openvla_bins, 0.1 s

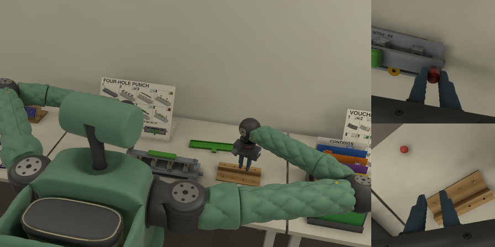R 256 190 1665, -2 81 58, -85 -32 42, 22. L -269 107 1829, -1 81 59, -98 -14 17, 19. Base. Camera 1296, 2 -81 -59

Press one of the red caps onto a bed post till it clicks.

128 128 128 128 128 128 52 128 129 129 128 128 128 0 128 128 128
